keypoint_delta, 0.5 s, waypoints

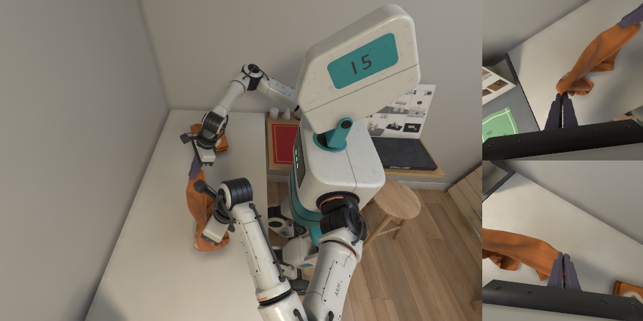R -182 711 520, -38 91 -15, -37 0 93, 4. L -82 656 251, -30 95 0, 37 12 92, 4. Base. Camera 1675, 1 77 64, 100 -1 0

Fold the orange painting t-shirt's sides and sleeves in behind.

R537428545477492506484492499 L514454515470489494470486505 B500500500
